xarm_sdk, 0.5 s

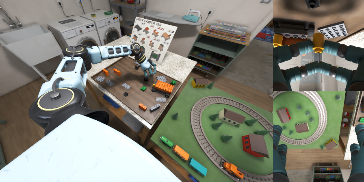R 545 -165 1301, 0 0 -100, 0 100 0, 112, tips 19 -66 131, 19 66 131, -19 66 131, -19 -66 131. L 566 266 957, 26 -63 -73, 93 38 0, 9, tips 19 12 107, 19 -13 108, -19 -5 107, -19 5 106. Base. Head 40 53. Camera 111 50 1408, 46 39 -80, 64 -76 0
right.set_servo_cartesian([545.4, -165.0, 1300.9, -179.9, 0.0, 180.0])
right.set_gripper_position(850)
right.move_thumb(18.6, -65.9, 131.1)
right.move_index(18.6, 65.7, 131.2)
right.move_middle(-18.6, 65.7, 131.2)
right.move_ring(-18.6, -65.7, 131.2)
left.set_servo_cartesian([565.5, 266.3, 957.0, 179.7, 42.8, 112.1])
left.set_gripper_position(66)
left.move_thumb(18.6, 12.0, 107.1)
left.move_index(18.6, -12.8, 107.9)
left.move_middle(-18.6, -4.6, 106.5)
left.move_ring(-18.6, 4.8, 106.5)
base.move(0.0, 0.0, 0.0)
head.move(40.1, 52.6)

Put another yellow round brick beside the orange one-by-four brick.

right.set_servo_cartesian([545.7, -165.3, 1300.8, -180.0, 0.0, 180.0])
left.set_servo_cartesian([547.6, 210.6, 946.3, 179.7, 42.8, 97.2])
left.set_gripper_position(0)
left.move_thumb(18.6, 0.1, 98.7)
left.move_index(18.6, 6.2, 90.9)
left.move_middle(-18.6, 11.2, 91.8)
left.move_ring(-18.6, -11.0, 91.8)
base.move(0.1, 0.0, 0.0)
